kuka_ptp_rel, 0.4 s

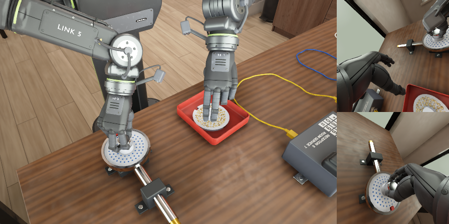R joints 122 29 -129 113 74 -78 125, 519 -158 82, 1 0 -100, 75 -66 0, 20, tips 12 21 104, 21 52 105, 2 57 105, -9 36 47, -18 35 43. L joints 111 31 -106 97 86 -52 36, 568 33 152, 0 0 -100, -82 57 0, 70, tips 12 3 105, 20 -80 106, 5 -80 106, -8 -34 56, -18 -33 50. Torso joints 564. Camera 883 -216 538, -63 29 -72, 46 89 -4

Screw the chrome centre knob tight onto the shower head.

R: PTP_REL {A1 1.74, A2 -0.87, A3 -1.30, A4 -0.21, A5 1.50, A6 1.21, A7 -0.27}
R: GRIP(26.3)
R: SET_thumb({thumb_x -8.2, thumb_y -24.9, thumb_z 7.5})
R: SET_index({index_x 1.9, index_y 12.5, index_z 4.3})
R: SET_middle({middle_x 2.3, middle_y 18.9, middle_z 6.1})
L: PTP_REL {A1 -0.13, A2 -0.03, A3 -0.01, A4 -0.22, A5 0.08, A6 0.07, A7 -0.21}
